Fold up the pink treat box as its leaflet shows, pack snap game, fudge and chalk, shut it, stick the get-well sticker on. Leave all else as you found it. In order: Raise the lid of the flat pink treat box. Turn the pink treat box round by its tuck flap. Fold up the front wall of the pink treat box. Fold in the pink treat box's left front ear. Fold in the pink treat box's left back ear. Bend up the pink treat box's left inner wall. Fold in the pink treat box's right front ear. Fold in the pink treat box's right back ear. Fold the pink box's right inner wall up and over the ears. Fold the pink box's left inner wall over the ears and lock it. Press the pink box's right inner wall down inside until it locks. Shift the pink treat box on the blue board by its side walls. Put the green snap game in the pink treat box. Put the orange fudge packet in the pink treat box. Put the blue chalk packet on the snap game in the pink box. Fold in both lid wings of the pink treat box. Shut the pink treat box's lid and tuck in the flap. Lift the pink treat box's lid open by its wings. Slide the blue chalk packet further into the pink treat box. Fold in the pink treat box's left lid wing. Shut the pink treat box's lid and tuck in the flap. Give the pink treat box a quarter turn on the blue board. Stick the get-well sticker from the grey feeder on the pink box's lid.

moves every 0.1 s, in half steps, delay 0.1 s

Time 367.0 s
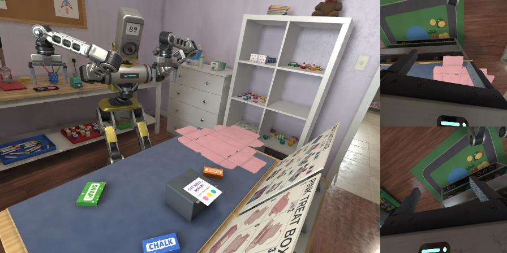C524 R341565489500600500583500556110e407535505 L470558525500600500583500556110e500515590

hold
R500496500 L500496500
R500484500e500484500 L500484500e500484500
R500468500e500468500 L500468500e500466500
R500456500e500456500 L500456500e500456500
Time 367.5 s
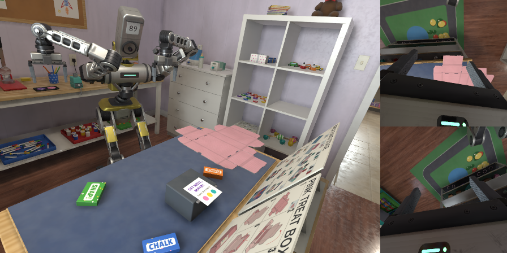C524 R341561489500600500583500556110e407532505 L470554525500600500583500556110e500512590

R500448500e499452501 L500448500e499454499
R500448500e499452501 L500448500e499454499
R500452500e500454500 L499452501e500456500
R500456500e500456500 L500456500e500456500
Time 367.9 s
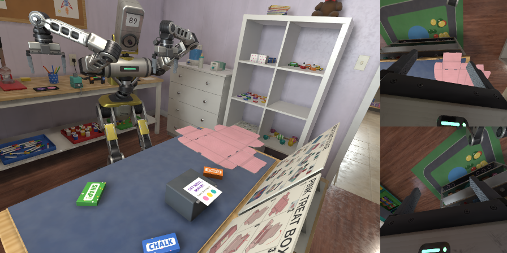C524 R341551489500600500583500556110e407521505 L470543525500600500583500556110e500502590

R500458500e500458500 L500458500e500456500
R500460500e500458500 L500460500e500458500
R500460500e500458500 L500460500e500458500
R500462500e500460500 L500462500e500460500
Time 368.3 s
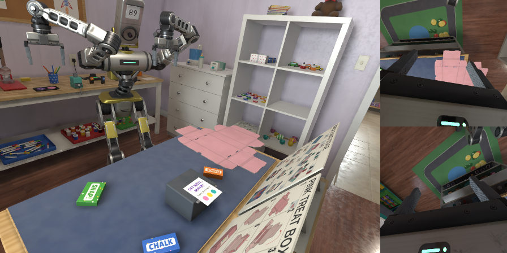C524 R341541489500600500583500556110e407512505 L470534525500600500583500556110e500493590

R500470500e501466499 L500472500e503462500
R500486500e501480499 L500486500e503478500
hold
hold
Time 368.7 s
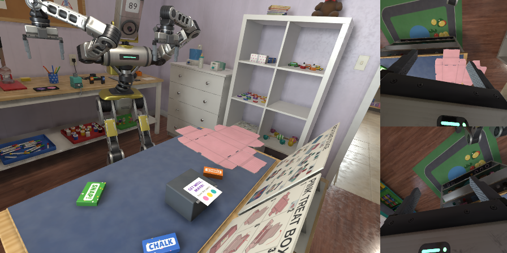C524 R341538489500600500583500556110e407507505 L470530525500600500583500556110e500487590

hold
hold
hold
B506500506
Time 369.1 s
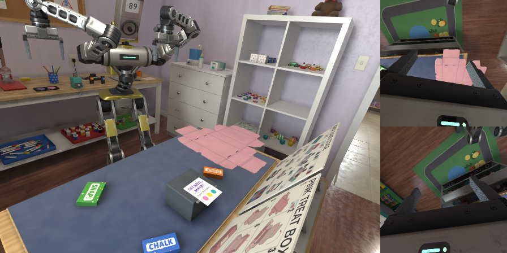C524 R341538489500600500583500556110e407508505 L470530525500600500583500556110e500488590

B519500518
R503500497 B535501533
B548502546
R504500496 L504502499 B556503554
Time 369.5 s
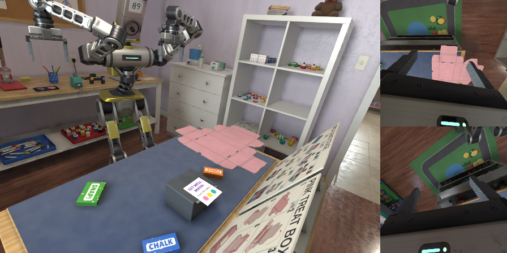C524 R358538475500600500577500563110e423507496 L483530522500600500577500563110e508488589

L504500502 B558503556
B555503553
B548502546
B536501535
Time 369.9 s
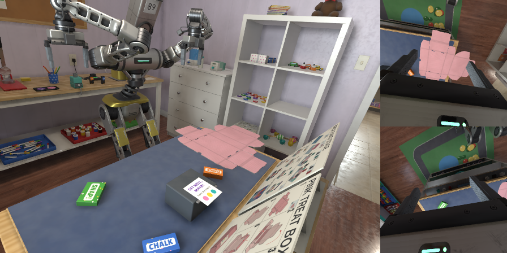C524 R389538453500600500568500574110e446508486 L506530518500600500568500574110e519488588

B521501521
L494498500
R496498504
hold
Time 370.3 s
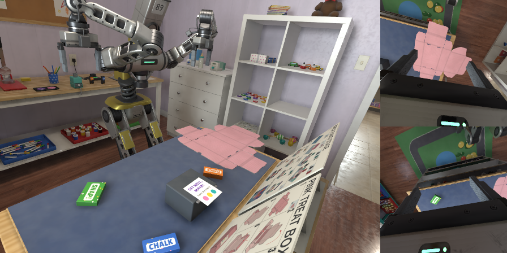C524 R401538447499600500563500577110e460508481 L515530518500600500564500577110e525488588

hold
hold
hold
hold
hold
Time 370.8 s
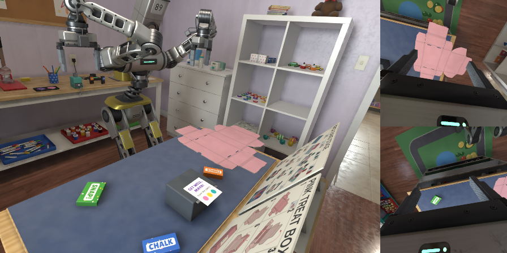C524 R401538448500600500564500577110e460508481 L514530518500600500564500577110e525488588

R497500500
R494500500501502504500
R489498499501504507500
R483498499499506511500e502516490
R477496499499506514500e501520486
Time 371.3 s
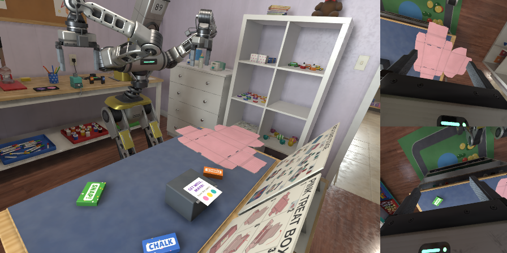C524 R399537448496600500565502576110e460508481 L514530518500600500564500577110e525488588

R475496499502508517500e501524483
R470492500502510520500e500526482
R466490501500510524500e501534480
R463486501501512528500e500538479
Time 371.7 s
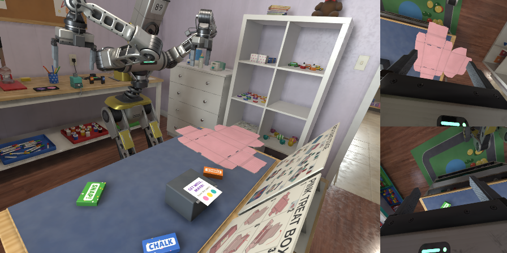C524 R393536447483598501569511572110e460513477 L514530518500600500564500577110e525488588

R462480502502514533500e498542477
R459476505502514536500e497546476
R459470505501514540500e494556473
R461464508500514543500e493560474
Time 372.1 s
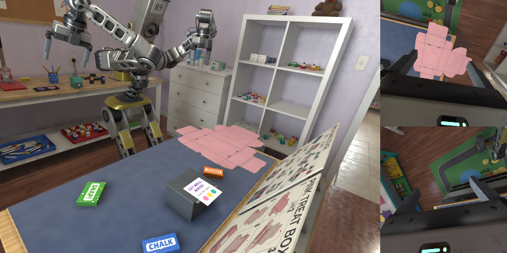C524 R384531448459591505571528565110e459522472 L514530518500600500564500577110e525488588

R465456509502516547500e487560474
R471448510501516550500e487568477
R478440509501514555500e481574476
R488434511501514558500e479576479
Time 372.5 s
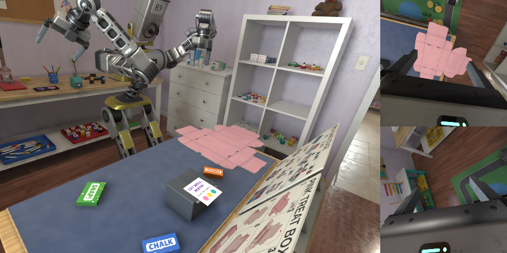C524 R378521450431571512563552557110e457535467 L514530518500600500564500577110e525488588

R501428510501514561500e471578480
R516424509502514565500e464582481
R535422509503512570500e460584485
R555424507502510574500e454586490
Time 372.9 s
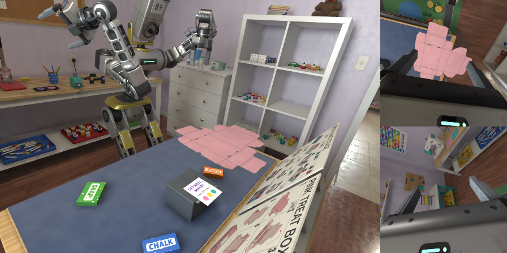C524 R380503452406526522533578553110e449556462 L514530518500600500564500577110e525488588

R578428503501510577500e448582493
R600436501503508581500e442582498
R626450503504504585500e432584502
R655466506505502590500e423580504
